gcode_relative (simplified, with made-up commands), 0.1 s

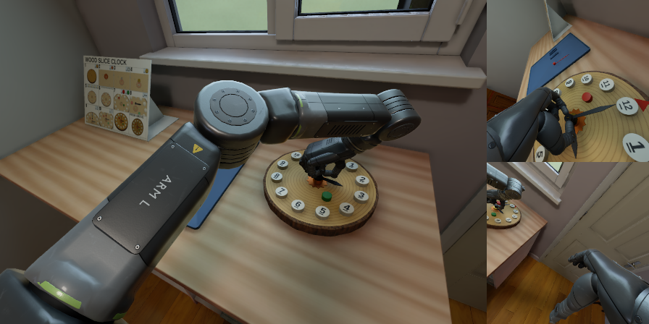R 300 -380 361, 1 0 -100, 100 0 1, 96, tips 15 -12 123, 21 106 124, 4 106 125, -13 107 122, -28 104 102. L 608 99 53, 0 0 -100, 10 -100 0, 6, tips 17 -32 107, 18 -60 109, 6 -45 63, -10 -43 56, -22 -41 51. Base. Head 29 30. Camera 172 41 468, 64 42 -65, 47 -88 -10

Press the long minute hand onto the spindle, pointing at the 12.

T2 G91 G1 X0.0 Y0.8 Z1.2 A0.0 B0.0 C0.0 S2.0
T2 M100 (thumb) 0.0 -5.3 -2.0
T2 M100 (index) 0.9 6.2 -2.7
T2 M100 (middle) 0.0 1.0 11.1
T2 M100 (ring) 0.1 3.3 10.1
T2 M100 (little) 0.2 1.2 7.4
